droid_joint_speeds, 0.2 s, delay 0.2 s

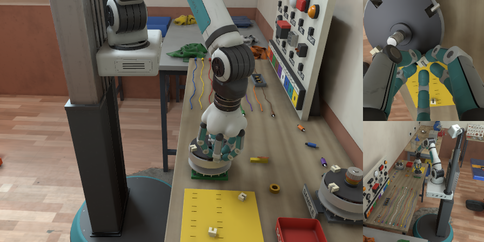R joints 59 38 97 2 53 11, 337 -454 95, -4 12 -99, 31 -94 -13, 21, tips 0 -20 147, 18 -6 147, 11 15 147, -10 15 146, -18 -6 146. Torso joints 729. Base. Camera 235 -1089 565, 1 86 -51, 100 -1 0

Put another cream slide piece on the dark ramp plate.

[-0.04, 0.19, -0.38, -0.06, 0.15, -0.47, 0.85, 0.000, 0.000, 0.000, 0.006, -0.001, -0.003, 0.000, 0.000, 0.000, 0.000, 0.000, 0.000, 0.000, 0.000, 0.000, -0.001, 0.000, 0.000, 0.00]
